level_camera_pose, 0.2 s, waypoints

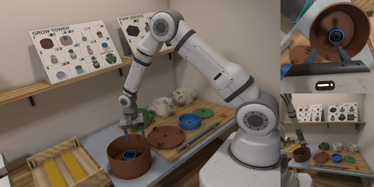R -112 550 835, -1 100 9, -100 0 -5, 70. Camera 698, -6 36 93, 99 16 0
R472638459499600509400500495070

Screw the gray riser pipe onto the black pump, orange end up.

R500635471498599484401500516038
